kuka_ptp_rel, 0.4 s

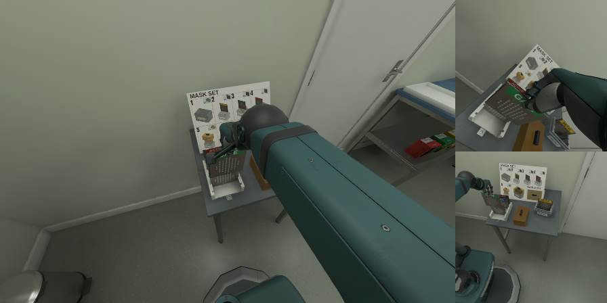R joints -88 1 100 37 1, 65 528 271, 0 8 -100, 5 100 8, 0, tips 15 40 125, 24 52 126, 6 53 126. Torso joints 529. Base. Head 71 50. Camera -35 245 626, 21 61 -77, 95 -33 0

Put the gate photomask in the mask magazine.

PTP_REL {A1 6.06, A2 9.04, A3 -11.33, A4 2.14, A5 -0.02}
